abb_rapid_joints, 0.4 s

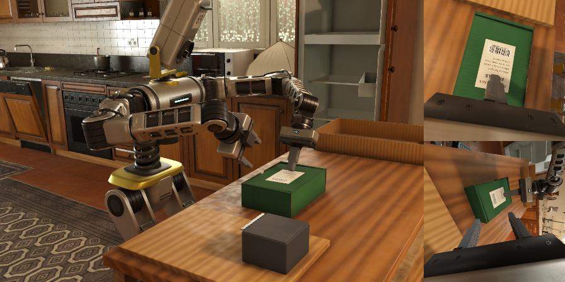R joints 90 57 -81 82 -44 76 -156, 498 -193 1060, 1 79 -62, 2 62 79, 60. L joints 95 32 -99 85 -64 61 -44, 501 43 953, 0 -51 -86, -100 1 0, 0. Torso joints 386. Base. Camera 1086 -1204 1405, -56 79 -26, 82 57 -3
T_ROB_R: MoveAbsJ [90.3,56.5,-81.1,81.8,-44.2,76.1,-155.6], vmax, fine, tool0;
T_ROB_R: g_MoveTo 59.5;
T_ROB_L: MoveAbsJ [95.1,32.1,-98.8,85.3,-64.5,61.2,-44.2], vmax, fine, tool0;
T_ROB_L: g_MoveTo 0.0;
Set_torso [386.4];
Set_base [0.0,0.0,0.0];

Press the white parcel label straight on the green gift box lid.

T_ROB_R: MoveAbsJ [90.3,56.4,-81.1,81.6,-44.3,76.2,-155.7], vmax, fine, tool0;
T_ROB_L: MoveAbsJ [94.4,31.9,-99.0,84.9,-64.8,60.8,-44.6], vmax, fine, tool0;
T_ROB_L: g_MoveTo 0.1;
Set_base [0.1,0.0,0.0];
